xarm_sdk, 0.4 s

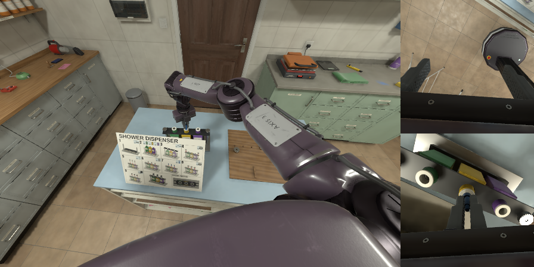R 635 -94 177, 0 0 -100, 18 -98 0, 8. L 326 484 457, 0 0 -100, 0 -100 0, 110. Base. Head -17 52. Camera 128 -20 755, 59 -19 -79, -30 -95 0
right.set_servo_cartesian([634.8, -93.8, 176.7, 180.0, 0.0, 10.2])
right.set_gripper_position(58)
left.set_servo_cartesian([325.8, 484.2, 457.2, 179.9, 0.1, 0.0])
left.set_gripper_position(850)
base.move(0.0, 0.0, 0.0)
head.move(-17.4, 51.9)

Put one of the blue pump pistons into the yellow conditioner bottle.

right.set_servo_cartesian([634.7, -93.8, 166.6, 179.9, 0.0, 10.2])
right.set_gripper_position(0)
left.set_servo_cartesian([325.9, 484.5, 457.1, 179.9, 0.1, 0.0])
base.move(-0.1, 0.0, 0.0)
head.move(-17.3, 51.9)
